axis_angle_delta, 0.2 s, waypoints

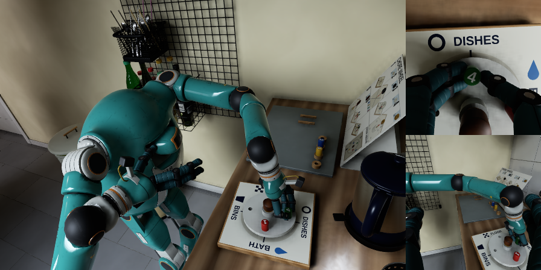R 344 -217 353, 22 97 -7, 98 -22 4, 126, tips 0 -75 146, 12 74 147, -12 74 147. L 579 -64 66, 32 -2 -95, -1 -100 2, 14, tips 0 16 145, 12 -16 147, -12 -14 146. Base. Camera 686 -606 777, -43 68 -59, 89 44 -15

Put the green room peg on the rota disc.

right position: 0.1 0.0 0.0; rotation: 0.48 -0.26 0.84 0.3
left position: 0.0 0.0 0.1; gripper: 2.4; thumb: 0.0 0.5 0.0; index: 0.0 -0.5 0.0; middle: 0.0 -0.6 0.0
base: 0.0 0.0 0.0
